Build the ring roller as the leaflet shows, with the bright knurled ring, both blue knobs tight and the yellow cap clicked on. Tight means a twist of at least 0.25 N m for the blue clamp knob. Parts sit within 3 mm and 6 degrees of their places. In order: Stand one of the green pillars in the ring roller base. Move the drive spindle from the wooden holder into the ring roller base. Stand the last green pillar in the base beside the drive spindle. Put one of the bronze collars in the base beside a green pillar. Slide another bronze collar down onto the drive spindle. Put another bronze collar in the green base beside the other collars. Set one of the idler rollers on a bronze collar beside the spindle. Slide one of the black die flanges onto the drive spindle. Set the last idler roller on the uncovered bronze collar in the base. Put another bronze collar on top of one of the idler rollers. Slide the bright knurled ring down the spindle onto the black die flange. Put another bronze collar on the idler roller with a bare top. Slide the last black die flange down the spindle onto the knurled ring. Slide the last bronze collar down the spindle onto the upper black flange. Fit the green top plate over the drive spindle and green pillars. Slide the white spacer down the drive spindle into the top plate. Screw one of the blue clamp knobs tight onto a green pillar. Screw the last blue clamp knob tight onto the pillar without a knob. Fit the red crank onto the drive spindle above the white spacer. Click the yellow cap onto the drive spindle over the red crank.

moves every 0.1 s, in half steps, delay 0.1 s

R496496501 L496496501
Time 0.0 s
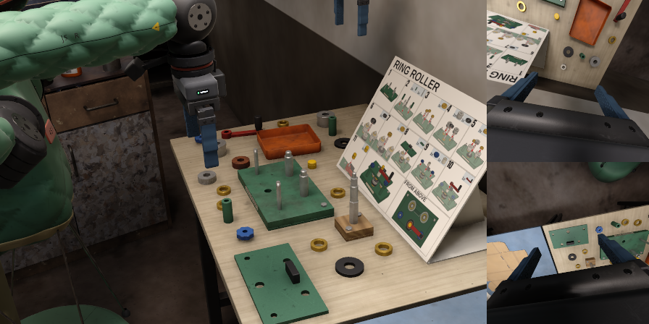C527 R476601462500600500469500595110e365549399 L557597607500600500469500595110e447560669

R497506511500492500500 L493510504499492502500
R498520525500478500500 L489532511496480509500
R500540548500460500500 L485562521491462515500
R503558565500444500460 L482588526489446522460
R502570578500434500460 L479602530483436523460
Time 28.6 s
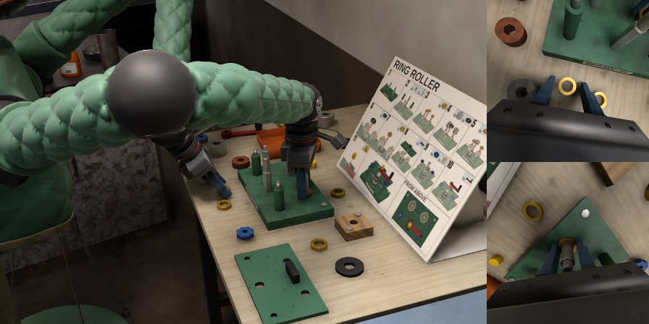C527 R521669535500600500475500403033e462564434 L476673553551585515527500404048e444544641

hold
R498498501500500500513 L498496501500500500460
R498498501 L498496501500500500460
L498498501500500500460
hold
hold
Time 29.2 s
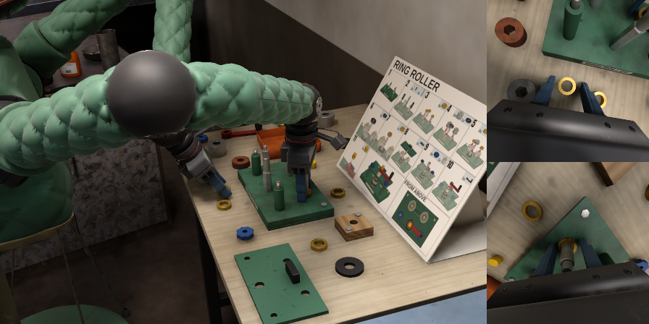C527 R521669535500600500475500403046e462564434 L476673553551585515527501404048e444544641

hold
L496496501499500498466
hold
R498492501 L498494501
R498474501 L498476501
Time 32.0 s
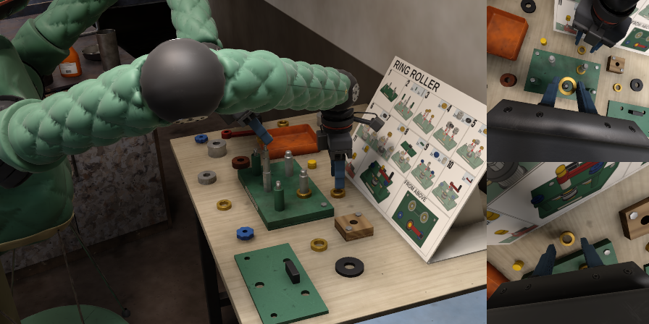C527 R540666542500600500501500400049e471564446 L502637543551585515527500404033e438535643

R499532502502500499500 L499562502e527534478
R498526501 L497562503e527534478
R498516499 L496556501e526536481
L496546501e525536485
L496540501e523534486
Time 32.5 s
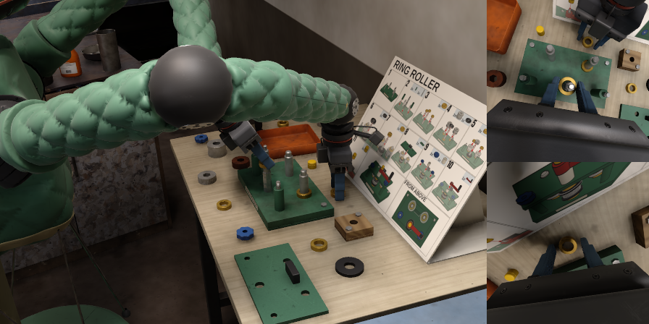C527 R540674542500600500501500400049e473567447 L502652543551585515527500404033e442541639

L497546503501500502500e525536485
L497556503
R498498501 L496548501
L496534501
L496514501
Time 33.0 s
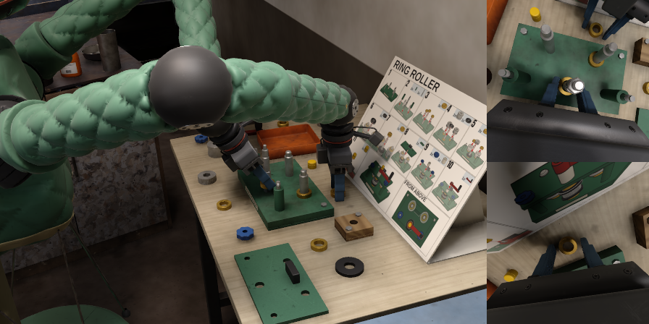C527 R540674542500600500501500400049e473567447 L502665543550585515527501404033e447548636

hold
hold
L499498502
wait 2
R499496502500500500460 L498498501500500500512
R499496502500500500460
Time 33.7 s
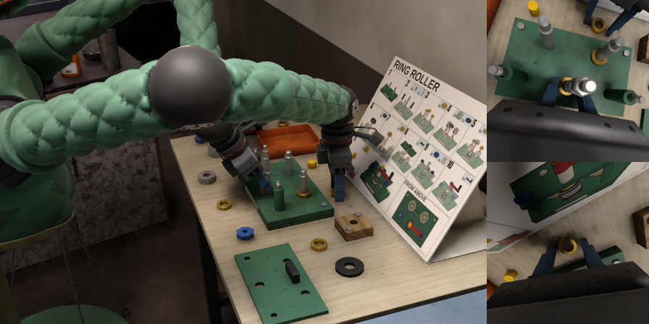C527 R540674542500600500501500400049e473567447 L502668543550585515527501404033e448549636

R496496501500500500460
hold
R498496501500500500490
R498496501499500498490
R498496501499500498490 L487494499
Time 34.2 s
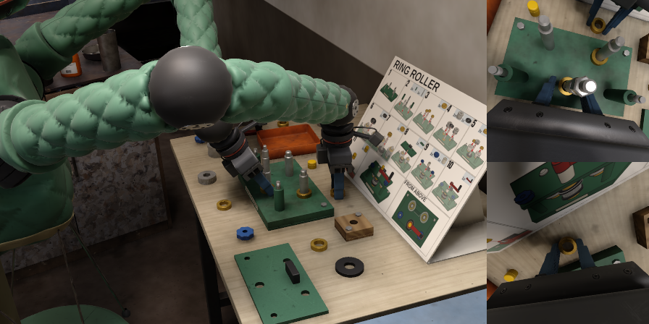C527 R540674542500600501501501400032e473567447 L502668543550585515527501404045e448549636

L469488494
R495486503 L446482492500498500500
R491468505500498500500 L425476497499494502500e488482493
R477450514500494500500 L424480524498488509500e488484518
R454438531500488500500 L444486561495478514500e494496555
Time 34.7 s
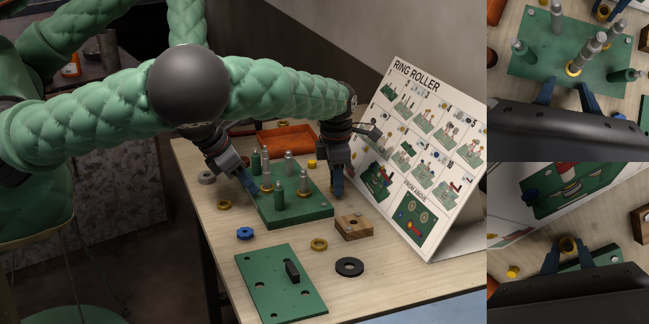C527 R540670542501600501502501400032e472566447 L490665542549586516529501404045e445545635

R437434544498482501500 L464492590493470519521e500510585
R430434550498480501500 L470496599489468522500e499516596
R428432548500480500500 L470496599489468522500
R427434546501480502500 L469496595489468520500
R436444538501482502500 L468494591489468520500
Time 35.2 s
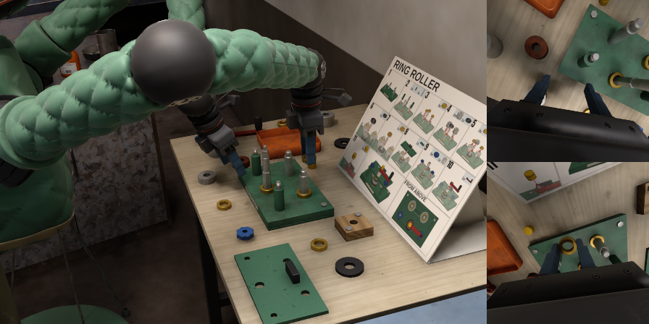C527 R524654553501600500518500402032e468558447 L481663564530594518552500415066e442544656

R449462532501486502500 L468494591487468520500
R466480521500490500500 L471496593486466518500e473524609
R483500513 L471496593486468516500e466524606
R493506504 L471494593483468515500e460526608
R496506501 L472492588483468515500
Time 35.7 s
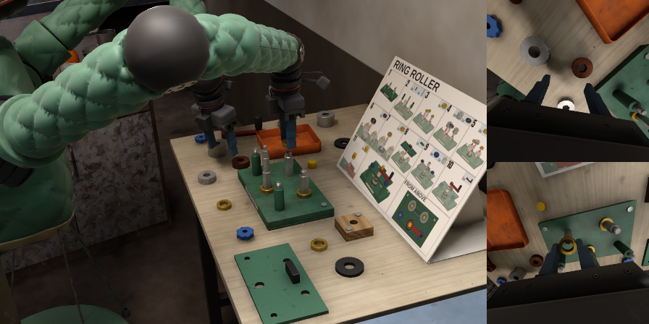C527 R514649559500600500527500404032e467554449 L474663588510599512574500433066e434548683

L475494577485472512500
L480494563488478509500
L485496543491486506500
L489496528495490503500
L493498514
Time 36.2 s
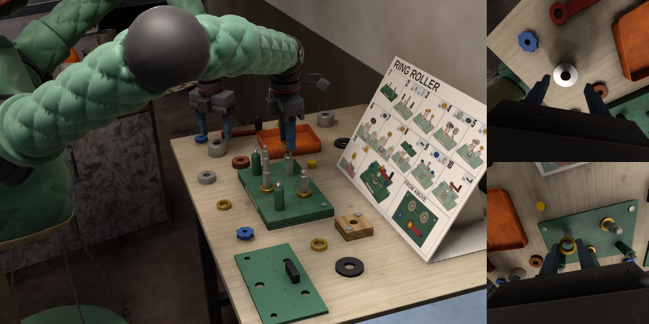C527 R514650559500600500527500404032e467554448 L469662604500600501586500449066e423553707

L496498507498498501500
L497498505
hold
hold
hold
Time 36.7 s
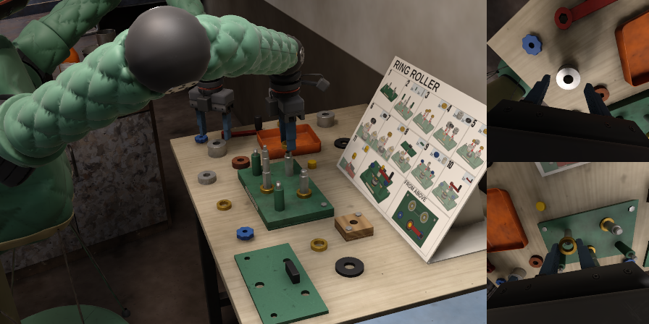C527 R514650559500600500527500404032e467554448 L468662605500600500587500450066e421554710

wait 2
R496512501 L498512499
R494526500 L497528497500498500500
R496532499501500502500 L497542497
R498528501 L499542498
R498530501e521524509 L498534501
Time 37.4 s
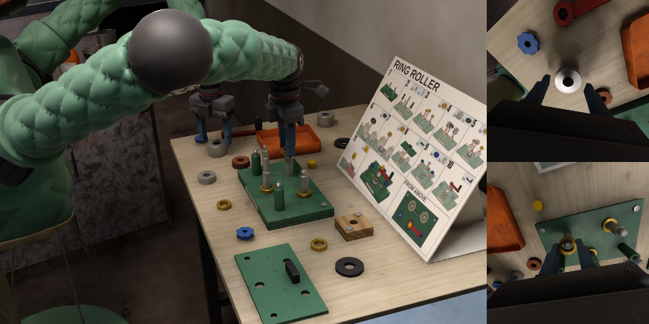C527 R514654559500600500527500404032e468556449 L468667605500600500587501451066e424556708

R496536501 L496522501
R496544501 L496510501
R497548503
R499538502
R498524501
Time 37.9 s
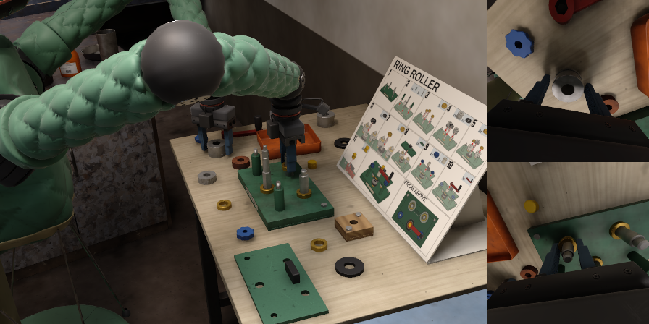C527 R514665559499600501527501404032e472560450 L468673605500600500587500451066e426559708

R498508501
hold
R498498501
hold
R498498501500500500513 L498498501500500500460
L498496501500500500460
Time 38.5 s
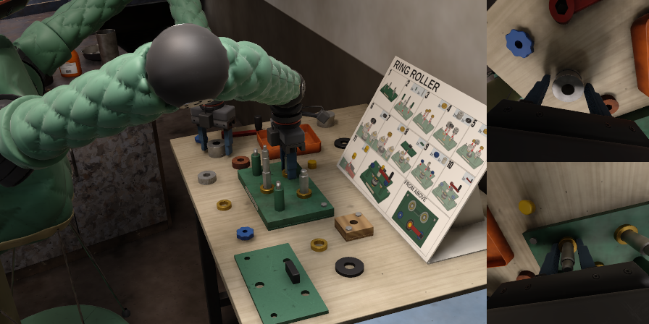C527 R514669559499600501527501404032e473561451 L468673605500600500587500451066e426559708

L498496501500500500460
hold
L498498501499500498490
L498498501499500498490
R496494501 L498498501500500500490
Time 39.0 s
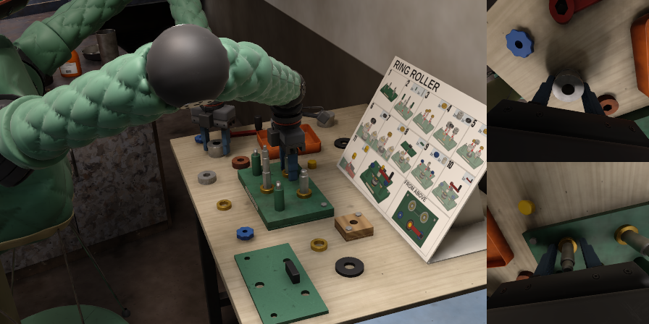C527 R514669559499600501527501404045e473561451 L468673605500600500587500451051e426559708

R498474501
R498450501 L498494501
R499418498499500498500 L498476501
R500398492501502498500 L501450498e489482497
R506390469502506493500 L512420482
